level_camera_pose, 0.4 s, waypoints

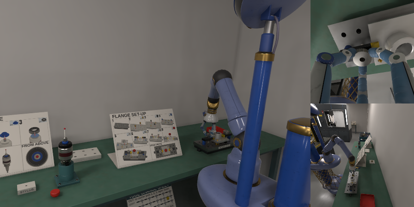R 386 537 1453, -1 100 1, 98 1 -20, 28, tips 0 -22 146, 19 11 146, -19 12 146. Base. Camera 641, 1 23 97, 100 -5 0
R597634613499600501598501480028t500500500i500500500m500500500 B500500500

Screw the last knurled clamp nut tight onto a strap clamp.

R597635613499600501549501413013t500532481i462479469m536476469
